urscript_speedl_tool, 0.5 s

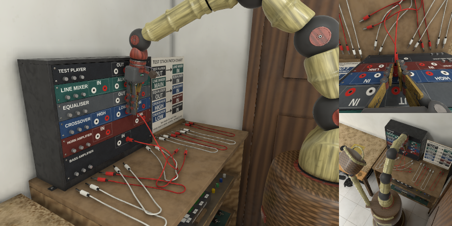R -150 240 931, -14 99 10, -52 1 -85, 12. Base. Camera 461, 0 27 96, 100 0 0

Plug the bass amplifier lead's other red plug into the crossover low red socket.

speedl(in_tool([-0.011, 0.002, 0.003, 0.00, 0.00, 0.00]), a=5)
rq_move(254)
set_base([0.000, 0.000, 0.000])
